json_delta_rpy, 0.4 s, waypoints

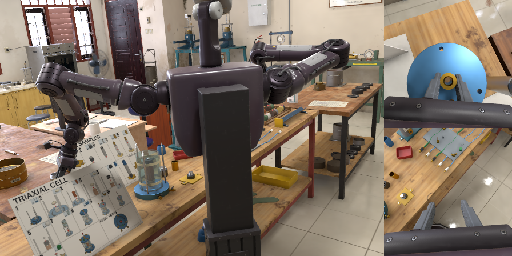R 459 -243 375, 50 0 -87, 0 -100 0, 50. L 286 621 186, -15 44 -89, 95 32 -1, 27. Base. Camera -1078 201 759, 95 -10 -28, -13 -99 -8

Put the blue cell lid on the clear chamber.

{"right": {"position": {"x": -1.3, "y": 0.4, "z": 0.6}, "rotation": {"roll": 0.0, "pitch": -0.1, "yaw": 0.1}}, "left": {"position": {"x": 38.5, "y": -71.4, "z": 131.8}, "rotation": {"roll": 0.5, "pitch": -0.1, "yaw": -15.7}, "grip": 0.00}, "base": {"forward": 0.1, "left": 0.2, "turn_left": 0.0}}
